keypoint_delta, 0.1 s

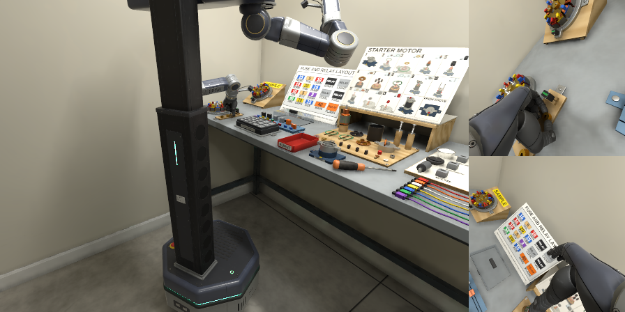R 412 30 1288, 0 100 0, 50 0 87, 96, tips 15 -12 123, 21 106 124, 4 106 125, -13 107 122, -28 104 102. L -11 402 1489, 0 100 0, 13 0 -99, 5, tips 17 -31 106, 18 -60 108, 6 -43 74, -10 -40 66, -22 -39 59. Base. Camera 1267, 0 40 91, 100 1 0

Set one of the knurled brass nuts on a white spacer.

R500500500500500500500500500 L500500500499500505501500496t500499500i500502498m500500499r500500499l500500499 B500500500
